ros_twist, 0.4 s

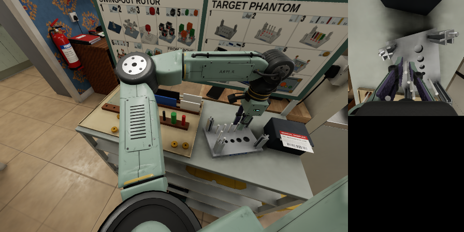R 442 -412 929, 0 0 -100, -86 51 0, 15. Base. Head -23 47. Camera 229 -31 1347, 63 -27 -73, -39 -92 0

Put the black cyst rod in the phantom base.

twist: {linear: {x: 0.003, y: 0.004, z: 0.034}, angular: {x: 0.00, y: 0.00, z: 0.00}}
gripper: {position: 0.016}
cmd_vel: {linear: {x: 0.000, y: 0.000}, angular: {z: 0.000}}
head: {pan: 0.00, tilt: 0.00}
